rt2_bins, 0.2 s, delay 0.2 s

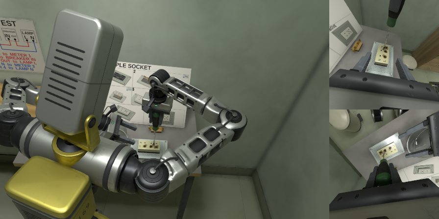R 399 -99 195, 1 1 -100, -10 100 1, 29. L 366 -11 99, 30 -83 -47, -94 -34 0, 70. Base. Camera -283 -329 925, 71 21 -68, 35 -93 8

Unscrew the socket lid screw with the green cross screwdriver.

0 127 129 128 128 128 219 255 128 128 128 128 128 128 93 128 128 128
